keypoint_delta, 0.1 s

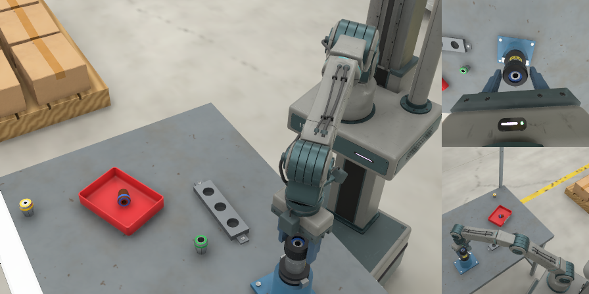R 149 904 710, 0 100 0, 68 0 -74, 61. Base. Camera 1096, 0 67 74, 100 0 0

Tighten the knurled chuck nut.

R500500501478500465522500534 B500500500
